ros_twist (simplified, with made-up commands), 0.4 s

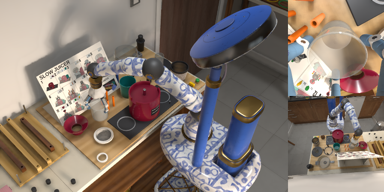R 524 268 96, 1 1 -100, -50 87 0, 88, tips 0 -51 146, 47 27 147, -45 25 147. Base. Camera -516 971 1433, 49 -50 -72, -71 -71 0

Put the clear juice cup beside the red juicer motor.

twist: {linear: {x: -0.014, y: -0.003, z: 0.126}, angular: {x: 0.00, y: 0.00, z: 0.07}}
gripper: {position: 0.073}
thumb: {thumb_x: 0.000, thumb_y: 0.000, thumb_z: 0.000}
index: {index_x: 0.000, index_y: 0.000, index_z: 0.000}
middle: {middle_x: 0.000, middle_y: 0.000, middle_z: 0.000}
cmd_vel: {linear: {x: 0.000, y: 0.000}, angular: {z: 0.000}}
